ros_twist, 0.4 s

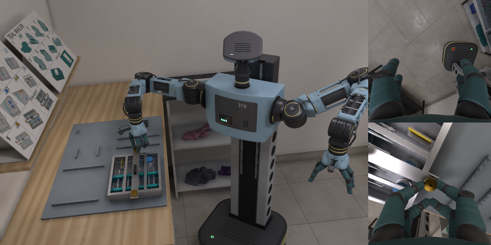R 351 -357 68, 0 0 -100, -43 -90 0, 18, tips 18 -16 131, 19 19 131, -19 6 127, -19 -6 127. L 251 441 110, 0 0 -100, 0 -100 0, 112, tips 19 66 131, 19 -66 131, -19 -66 131, -19 66 131. Base. Camera 1334 570 980, -71 -49 -51, -53 84 -6

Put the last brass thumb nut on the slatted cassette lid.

right_twist: {linear: {x: 0.003, y: 0.001, z: -0.001}, angular: {x: 0.00, y: -0.01, z: -0.11}}
right_gripper: {position: 0.003}
right_thumb: {thumb_x: 0.000, thumb_y: 0.000, thumb_z: 0.000}
right_index: {index_x: 0.000, index_y: 0.000, index_z: 0.000}
right_middle: {middle_x: 0.000, middle_y: 0.000, middle_z: 0.000}
right_ring: {ring_x: 0.000, ring_y: 0.000, ring_z: 0.000}
left_twist: {linear: {x: 0.000, y: 0.000, z: 0.000}, angular: {x: 0.00, y: 0.00, z: 0.00}}
left_gripper: {position: 0.112}
left_thumb: {thumb_x: 0.000, thumb_y: 0.000, thumb_z: 0.000}
left_index: {index_x: 0.000, index_y: 0.000, index_z: 0.000}
left_middle: {middle_x: 0.000, middle_y: 0.000, middle_z: 0.000}
left_ring: {ring_x: 0.000, ring_y: 0.000, ring_z: 0.000}
cmd_vel: {linear: {x: 0.000, y: 0.000}, angular: {z: 0.000}}
